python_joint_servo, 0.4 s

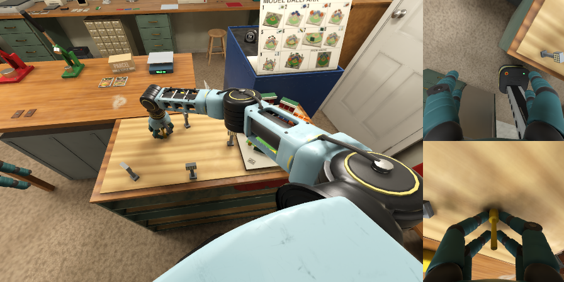R joints 75 13 -87 51 72 -70 -59, 633 -98 30, 21 3 -98, -16 99 0, 14, tips 19 -14 131, 19 16 132, -19 10 131, -19 -10 131. L joints 71 58 -49 101 -96 116 -51, 467 308 247, 0 0 -100, 0 -100 0, 112, tips 19 66 131, 19 -66 131, -19 -66 131, -19 66 131. Torso joints 687. Base. Head -32 53. Camera 117 -38 579, 51 -32 -80, -53 -85 0
right.servo_j([1.305, 0.224, -1.522, 0.886, 1.262, -1.217, -1.027])
right.gripper.move(0.014)
right.move_thumb(0.019, -0.014, 0.131)
right.move_index(0.019, 0.016, 0.132)
right.move_middle(-0.019, 0.010, 0.131)
right.move_ring(-0.019, -0.010, 0.131)
left.servo_j([1.238, 1.011, -0.857, 1.771, -1.670, 2.020, -0.896])
left.gripper.move(0.112)
left.move_thumb(0.019, 0.066, 0.131)
left.move_index(0.019, -0.066, 0.131)
left.move_middle(-0.019, -0.066, 0.131)
left.move_ring(-0.019, 0.066, 0.131)
torso.move(0.687)
base.move(0.000, 0.000, 0.000)
head.move(-0.560, 0.918)

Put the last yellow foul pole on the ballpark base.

right.gripper.move(0.000)
right.move_thumb(0.019, -0.010, 0.129)
right.move_index(0.019, 0.008, 0.129)
right.move_middle(-0.019, 0.003, 0.129)
right.move_ring(-0.019, -0.003, 0.129)
head.move(-0.558, 0.919)
